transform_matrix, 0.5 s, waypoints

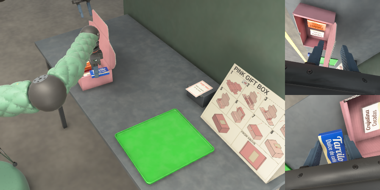R 774 -132 136, 1 -1 -100, 11 99 -1, 49. L 873 248 249, 1 -50 -86, 100 2 0, 40. Base. Camera 438 -1348 1077, 33 67 -66, 90 -45 -1
right matrix: -0.994 0.106 0.007 0.774 0.106 0.994 -0.008 -0.132 -0.008 -0.007 -1.000 0.136; gripper: 0.049
left matrix: -0.018 1.000 0.009 0.873 0.863 0.020 -0.505 0.248 -0.505 -0.002 -0.863 0.249; gripper: 0.040
base: 0.000 0.000 0.000

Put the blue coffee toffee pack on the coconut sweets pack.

right matrix: -1.000 -0.002 0.002 0.772 -0.002 1.000 0.003 0.004 -0.002 0.003 -1.000 0.120; gripper: 0.047
left matrix: -0.018 1.000 0.008 0.873 0.863 0.020 -0.505 0.248 -0.505 -0.002 -0.863 0.248
